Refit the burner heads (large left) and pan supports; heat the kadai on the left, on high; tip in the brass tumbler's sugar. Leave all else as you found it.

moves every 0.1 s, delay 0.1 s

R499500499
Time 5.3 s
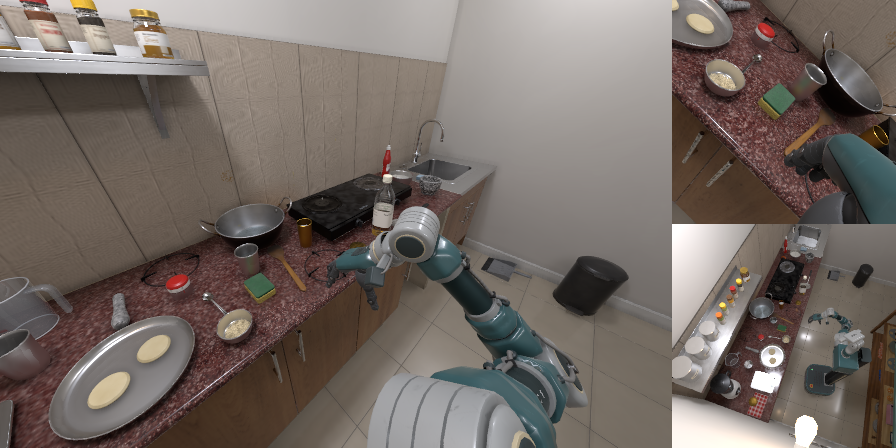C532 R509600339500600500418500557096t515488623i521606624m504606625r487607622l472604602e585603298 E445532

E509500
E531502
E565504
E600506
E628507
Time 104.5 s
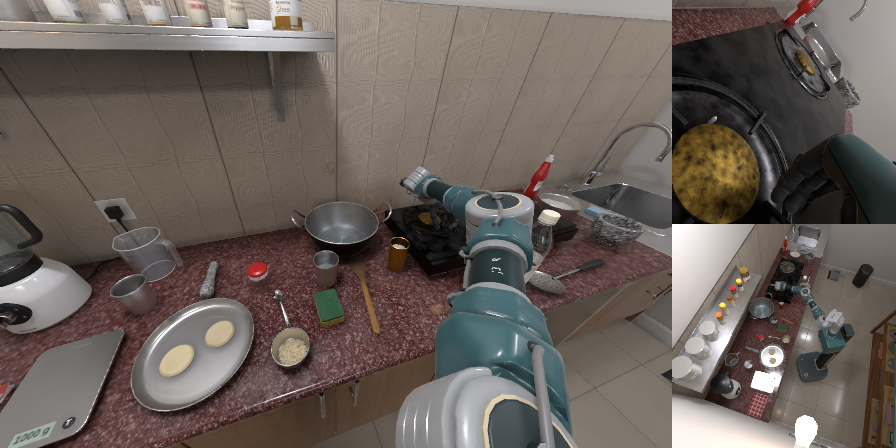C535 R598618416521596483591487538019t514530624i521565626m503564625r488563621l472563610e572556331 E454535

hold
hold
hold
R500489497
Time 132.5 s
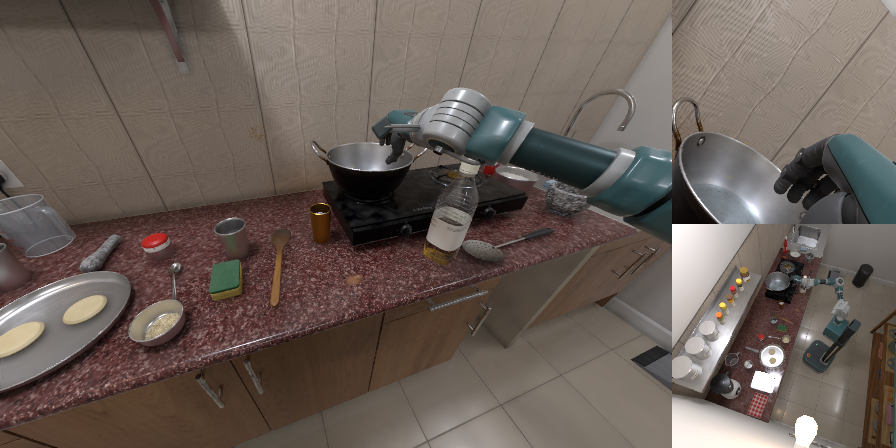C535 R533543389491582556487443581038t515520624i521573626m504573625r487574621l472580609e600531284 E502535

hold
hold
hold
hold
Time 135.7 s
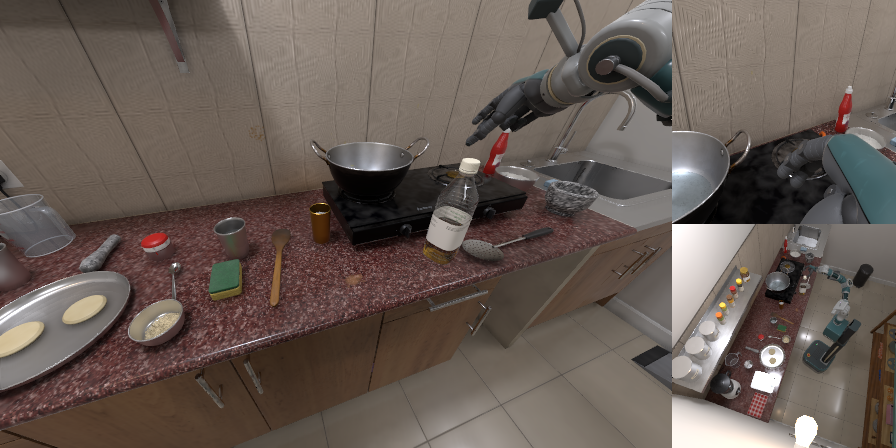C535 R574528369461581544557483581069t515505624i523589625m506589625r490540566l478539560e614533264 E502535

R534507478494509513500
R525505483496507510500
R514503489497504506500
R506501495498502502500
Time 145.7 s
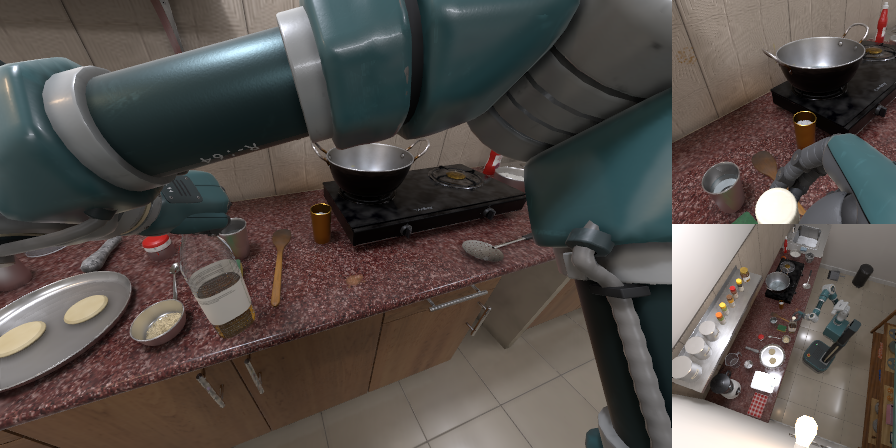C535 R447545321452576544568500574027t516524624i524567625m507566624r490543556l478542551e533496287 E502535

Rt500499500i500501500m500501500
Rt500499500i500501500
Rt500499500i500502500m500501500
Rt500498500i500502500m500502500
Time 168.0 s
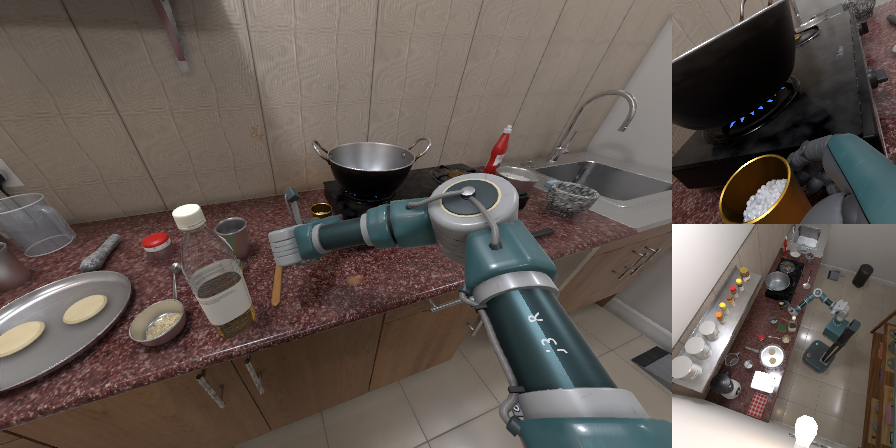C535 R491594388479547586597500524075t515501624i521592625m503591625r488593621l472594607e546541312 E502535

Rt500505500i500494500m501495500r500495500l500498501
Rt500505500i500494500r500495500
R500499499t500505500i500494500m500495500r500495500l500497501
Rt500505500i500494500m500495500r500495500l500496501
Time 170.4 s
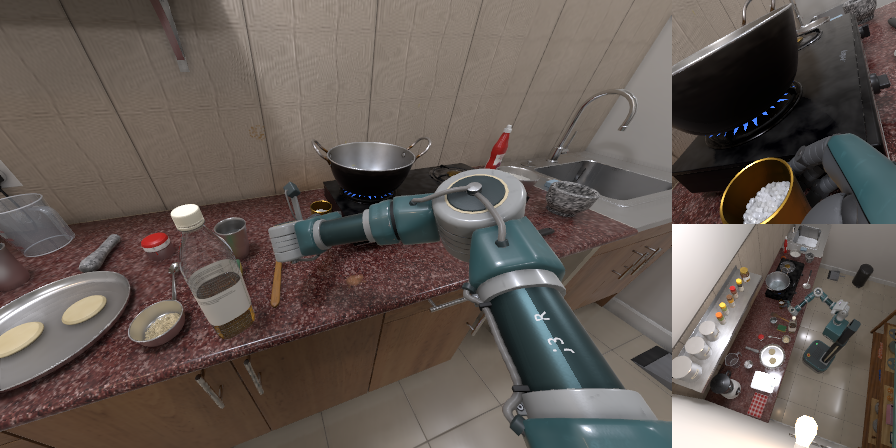C535 R492590388479548585597500524050t514511624i521575625m504577626r487575622l472571609e547538311 E502535

R500439499500500502500
R500438499500500502500
R500438499
R500438499500500502500
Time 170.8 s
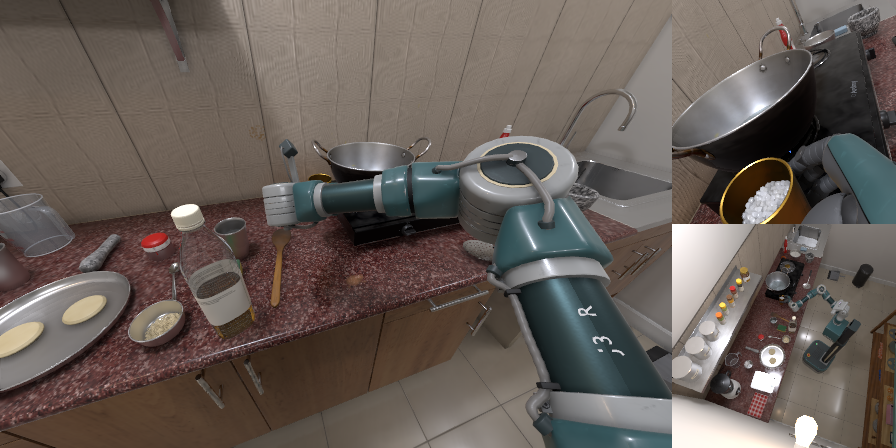C535 R492568388478547585597502524050t514511624i521575625m504577626r487575622l472571609e550527308 E502535

R500438500
R502439503500500502500
R504441509
R508449515500501505500
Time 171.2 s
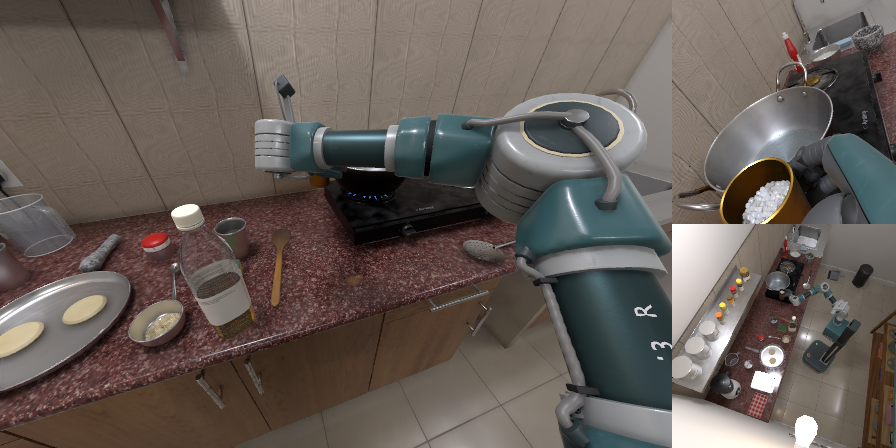C535 R493544389477547585597505524050t514511624i521575625m504577626r487575622l472571609e551517303 E502535

R510461519499502512500
R513473524497503517500
R516480529497504519500
R517486532497504520500t504540490i499478495m501485497l500498500
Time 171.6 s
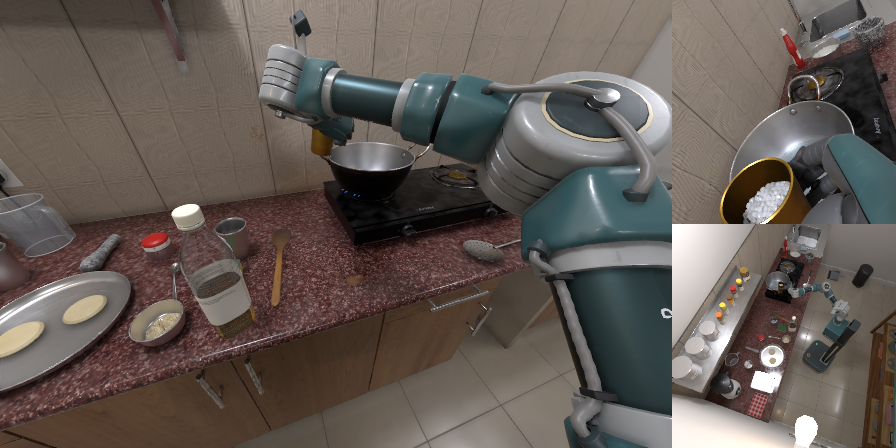C535 R497527399472546584596522520050t514511624i521575625m504577626r487575622l472571609e549515302 E502535

R518490533497504520500
R518493532497504520500
R517496529497504520500
R515499525497503520500
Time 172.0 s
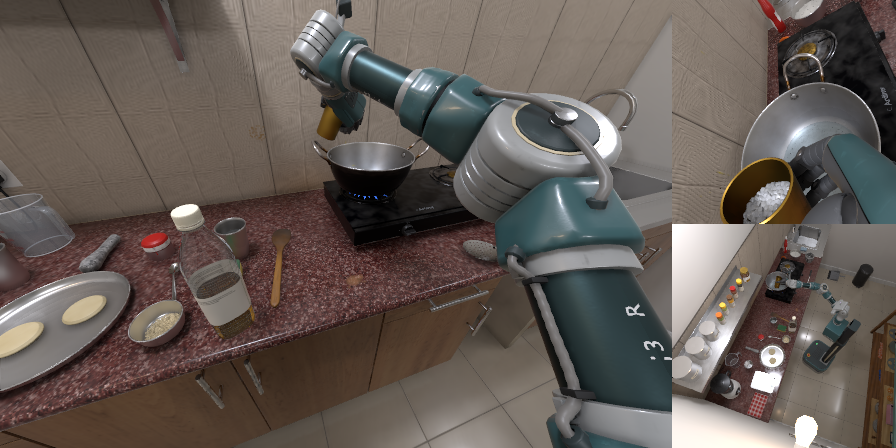C535 R504524411466542584588545513050t514511624i521576626m504577626r487575622l472570609e545519304 E502535

R514502521497501520500
R513504516498500520500
R512507511498500520500
R510508508498500521500i499476495m500484496r500495499l500499500
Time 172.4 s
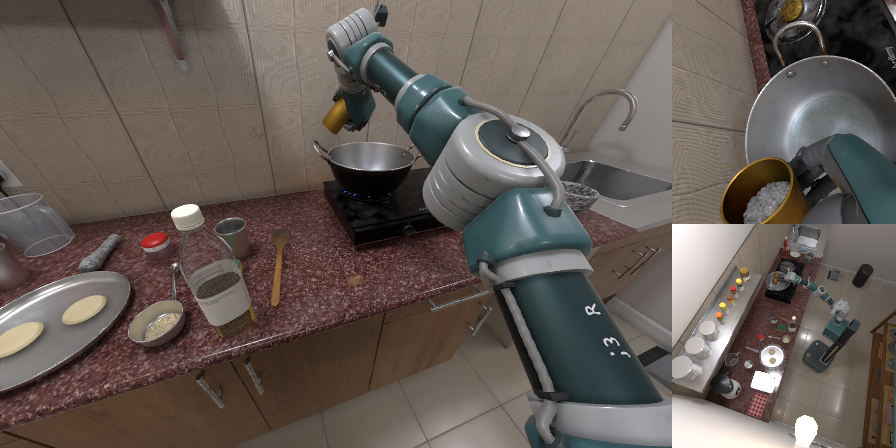C535 R509526421457535583572568509050t514511624i521576626m504577626r487575622l472569609e539523306 E502535

R508510506498500521500
R507511504498500520500
R507511503498500520500
R506511502497499521500t504540489i499475493l500498500
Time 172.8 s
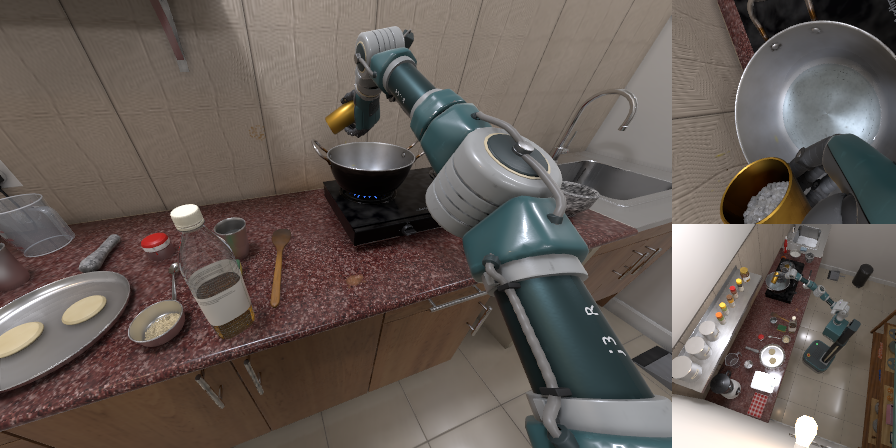C535 R513530424449524583550586506050t514511624i521576626m503577626r487575622l472569609e543527308 E502535

R505511501497499521500
R504512500497500520500
R504513500498500520500
R503511500498500520500
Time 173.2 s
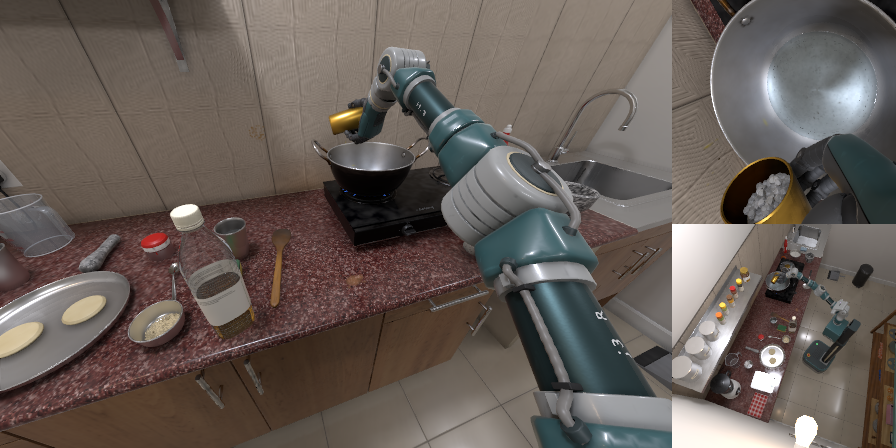C535 R515535426444510582521598502050t514512624i520576626m503577626r487576622l472567609e552534310 E502535

R503509500498499518500
R503504499498499516500
R504502499499500516500
R504501499499500515500
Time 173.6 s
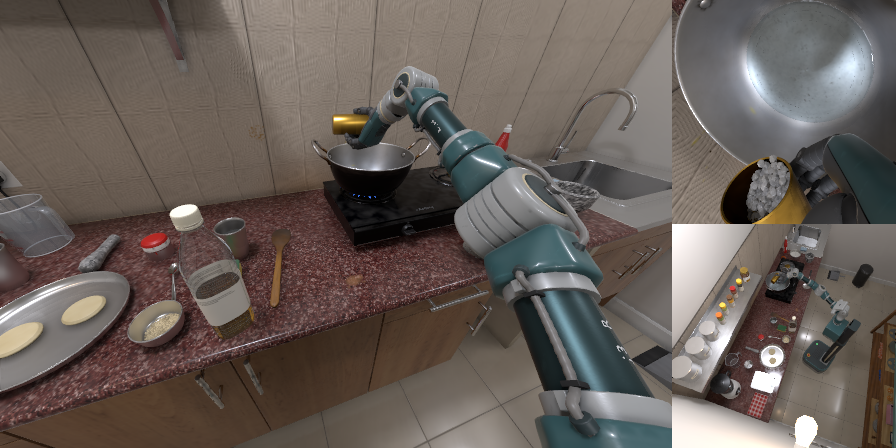C535 R516538427442500582499600500050t515512624i520576626m503577626r487576622l472567609e556539310 E502535

R504501499498500515500
R503501499498499515500
R503500499498499515500
R504500499499500514500
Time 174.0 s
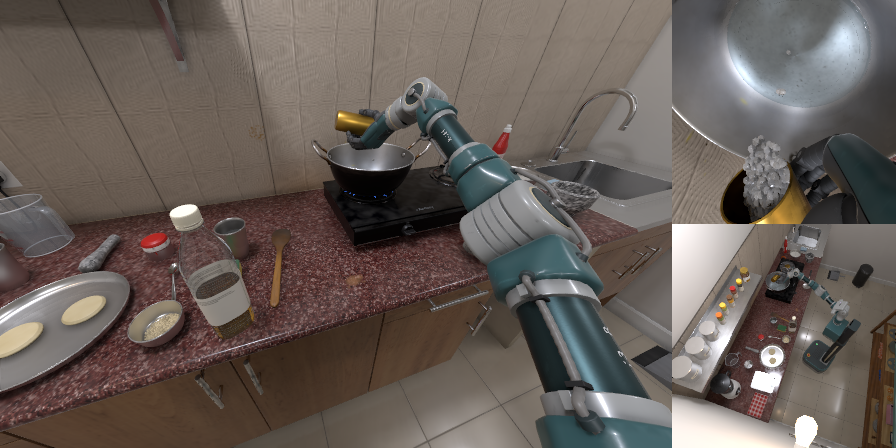C535 R518539428444490582478598497050t515512624i520576626m503577626r487575622l472567609e559543310 E502535

R505499499499500514500
R505499498498500515500
R505499498498500515500
R504499498498500515500
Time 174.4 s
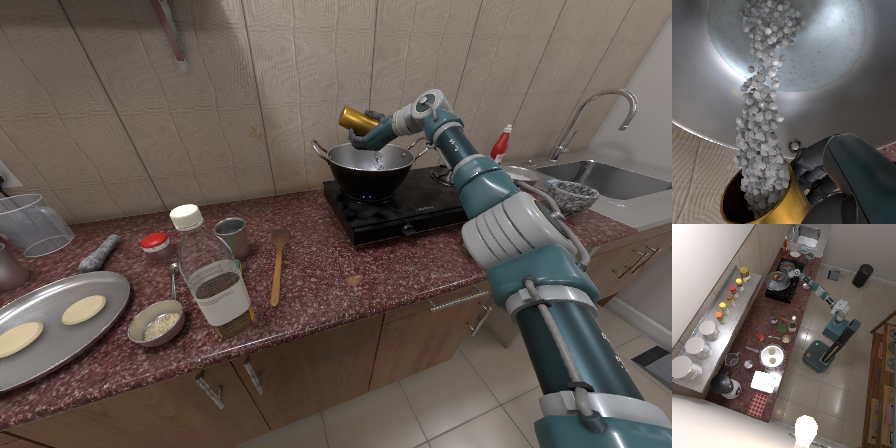C535 R521539429447481582459591495050t516512624i521576626m503577626r487575622l472567609e561547311 E502535

R505499498499499514500
R505498498499499515500
R505499498498500515500
R504499498498500513500
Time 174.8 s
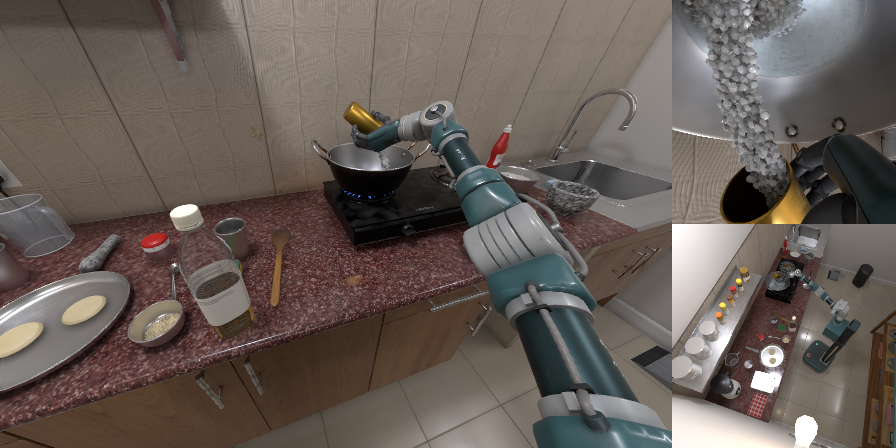C535 R523539429451472583441581493050t516512624i520576626m503577626r487575622l472567609e563551311 E502535

R504499498499500511500
R502499497500500508500
R500499497500500504500
hold
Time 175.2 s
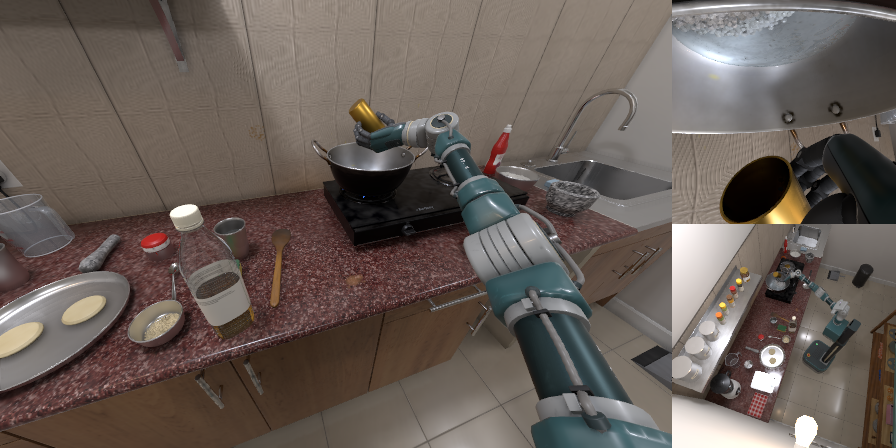C535 R525539429456466584429570491050t516512624i520576626m503577626r487575622l472567609e564555311 E502535

hold
hold
hold
hold
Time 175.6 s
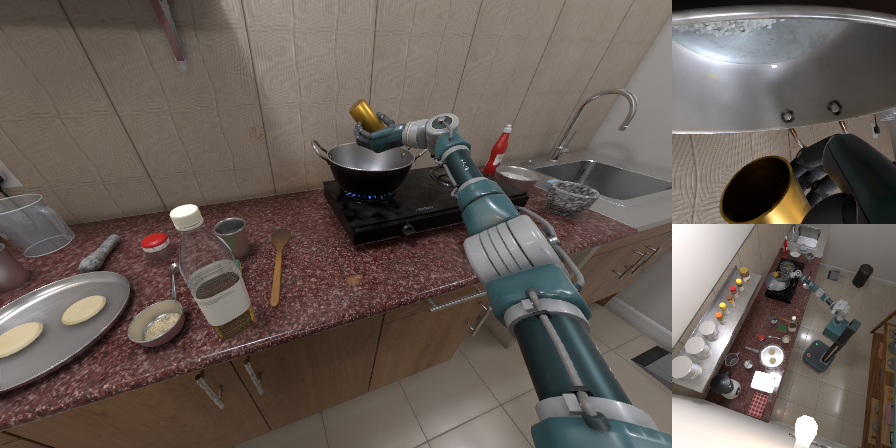C535 R525538429457466584429569491050t516512624i520576626m503577626r487575622l472567609e564555311 E502535

R498499496
R497499495
hold
hold
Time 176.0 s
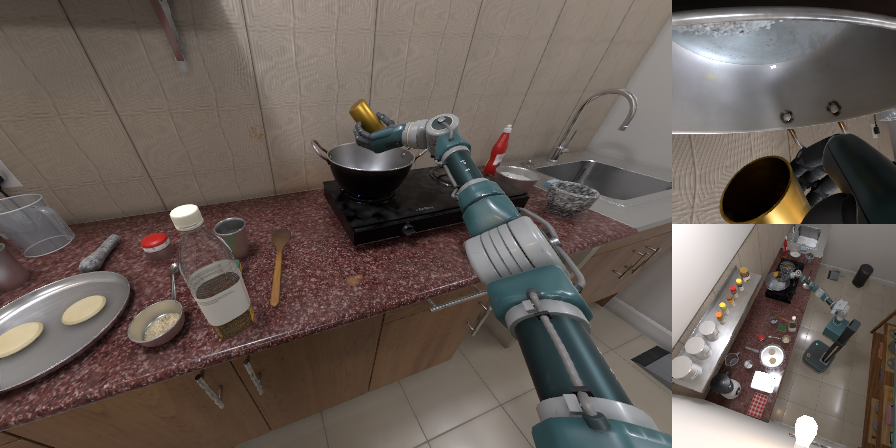C535 R525539429457466584429570491050t517512624i520576626m503577626r487575622l472567609e565556310 E502535

hold
R497497497501500494500
R494496496501500488500
R491494495502500483500
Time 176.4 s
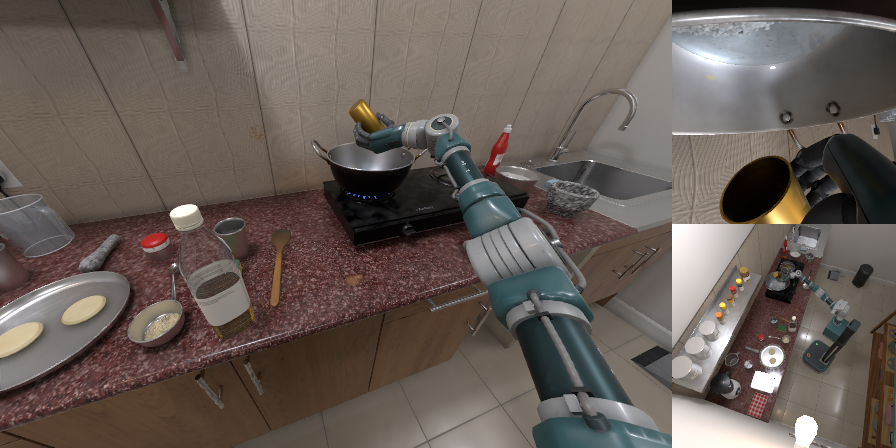C535 R525539429456467583430571491050t517512624i520576626m503577626r487575622l472567609e565556310 E502535

R490494495502500481500
R490494495503500479500
R491494495503501479500
R491495495503501480500
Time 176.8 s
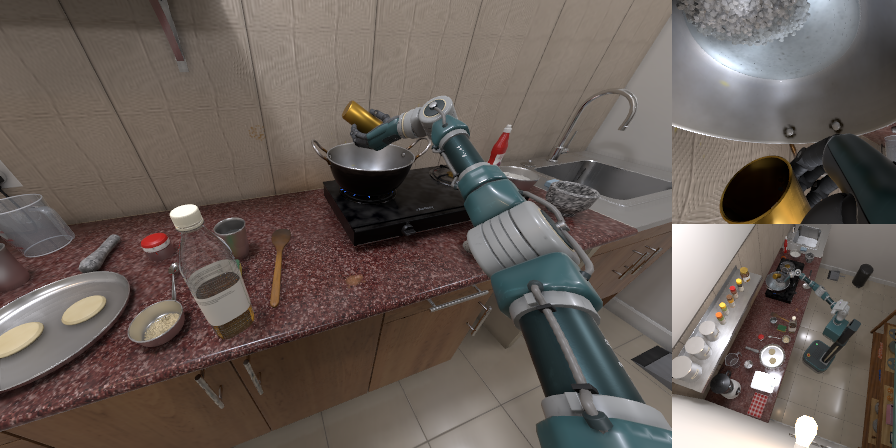C535 R521537428447478582454589494050t516512624i520576626m503577626r487575622l472567609e563547310 E502535

R491493495503501480500
R491494495502500480500
R491493495502500479500
R491493495502500479500
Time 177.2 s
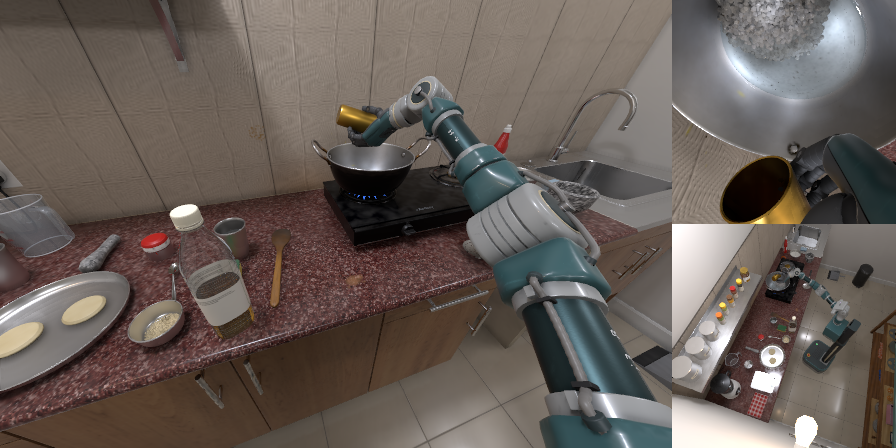C535 R518536427443491582481598498050t516512624i520576626m503577626r487575622l472567609e560540310 E502535

R491493495503501480500
R491492494503501480500
R491491494503500480500
R490488493503500479500
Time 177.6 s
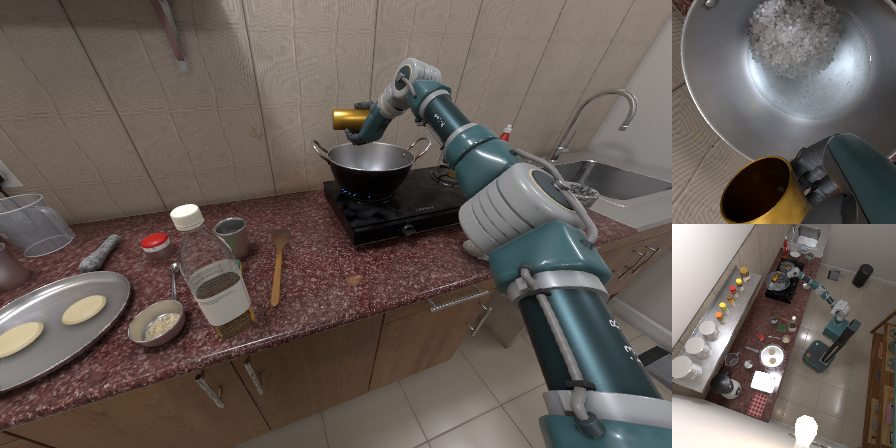C535 R516534426443504582510600501050t516512624i520576626m503577626r487575622l472567609e554534309 E502535

R490489492502501479500
R491489492502501480500
R492489491503500480500
R492491490503500480500
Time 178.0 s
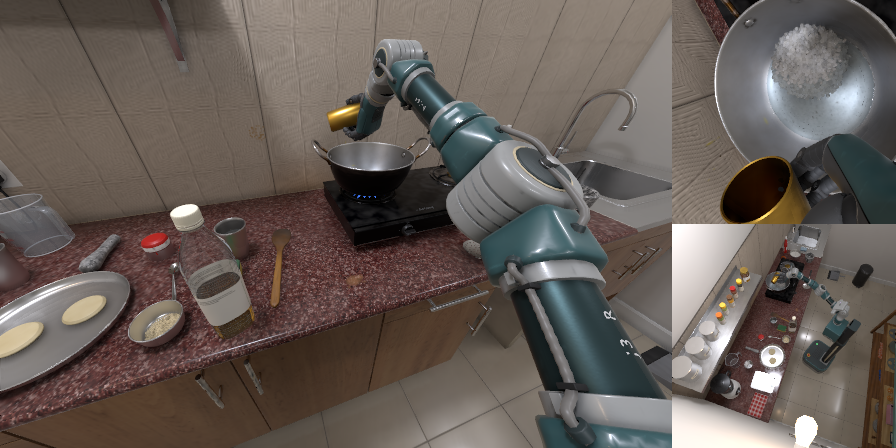C535 R513531424445516582534594504050t516512624i520576626m503577626r487575622l472567609e549529308 E502535

R491491488503500480500
R489493486503500480500
R488494483503500480500
R487496480503499480500
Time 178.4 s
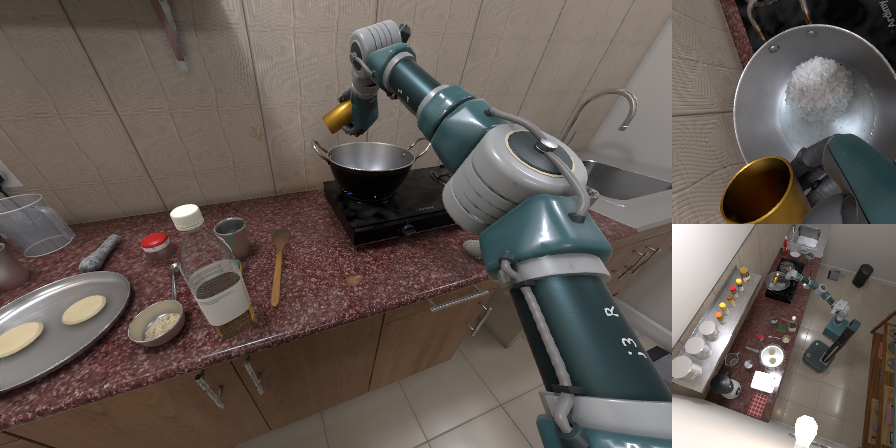C535 R510528420451528583559580508050t516512624i520576626m503577626r487575622l472567609e547525307 E502535

R486496476503498480500
R484499473503497480500
R483500471503497480500
R482503470503497480500
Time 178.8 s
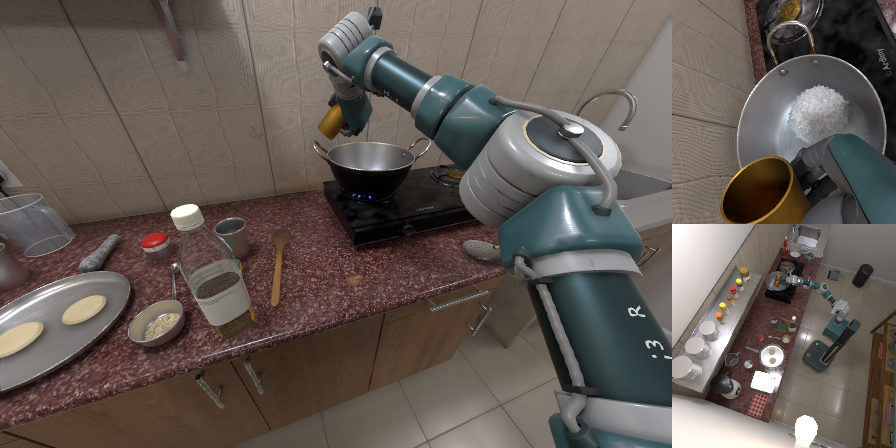C535 R505527412458537583579560513050t516512624i520576626m503577626r487575622l472567609e550521305 E502535

R482503470503497480500
R483506472504497480500
R485507474504498480500t504540490m501483496
R486511477503498480500
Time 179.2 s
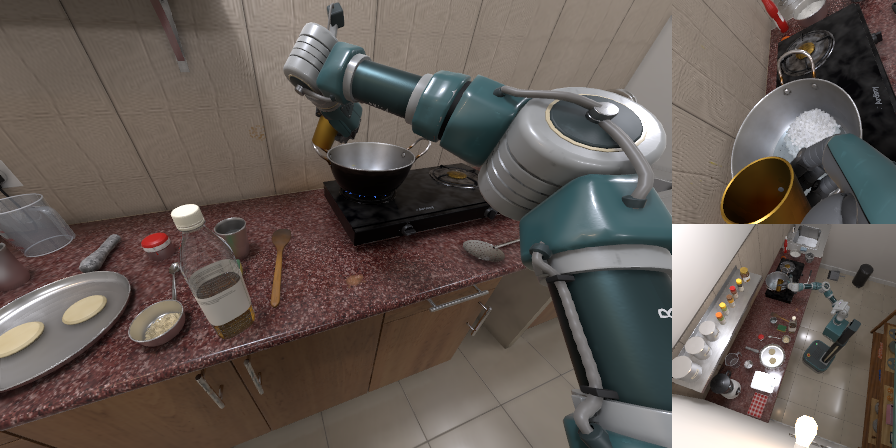C535 R499529401466544583592535519050t515512624i520576626m503577626r487575622l472567609e552517303 E502535

R486514478503498481500
R487526479502498485500
R488537479501498490500
R491549485500499494500
